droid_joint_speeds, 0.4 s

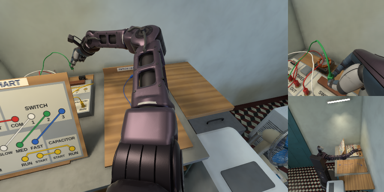R joints -14 106 -4 69 -53 29 -145, 504 -586 173, 52 40 -76, 60 -80 -1, 1, tips 13 30 104, 13 49 105, 6 38 53, -9 36 47, -18 35 42. Torso joints 577. Base. Head -80 42. Camera 65 -86 484, 13 -73 -67, -98 -17 0

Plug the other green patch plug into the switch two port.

[-0.25, -0.18, -0.02, 0.16, -0.11, -0.39, 0.03, 1.00, 0.000, 0.000, 0.000, 0.000, 0.000, 0.000, 0.000, 0.000, 0.000, 0.000, 0.000, 0.000, 0.000, 0.000, 0.000, 0.001, 0.000, 0.000, 0.000, 0.00, 0.00]
